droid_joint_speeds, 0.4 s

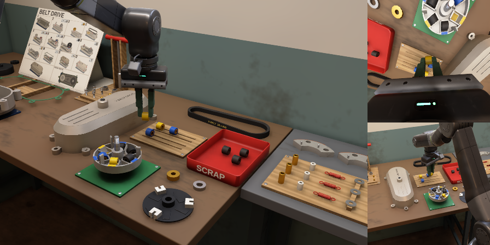R joints 18 48 69 0 63 -16, 601 -240 118, 1 0 -100, 3 100 0, 17. Torso joints 489. Camera -243 -365 497, 90 3 -43, 4 -100 2

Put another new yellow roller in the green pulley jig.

[-0.18, -0.36, 0.69, 0.00, -0.33, -1.58, 1.00, 0.000]
